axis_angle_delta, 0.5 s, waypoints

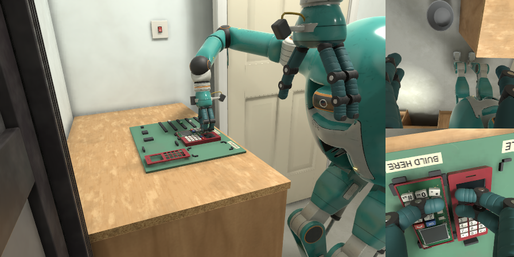R 434 -262 27, 1 18 -98, 6 98 18, 13, tips 0 -16 129, 12 14 131, -12 14 130. L 414 217 243, 0 0 -100, 0 -100 0, 126, tips 0 75 145, 12 -74 147, -12 -74 147. Base. Camera 735 570 354, -27 -90 -33, -95 31 -5

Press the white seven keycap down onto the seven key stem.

right position: 0.0 -0.1 -1.3; rotation: 1.00 -0.09 0.02 3.3; gripper: 1.3; thumb: 0.0 -0.1 0.1; index: 0.0 0.1 0.0; middle: 0.0 0.0 0.0
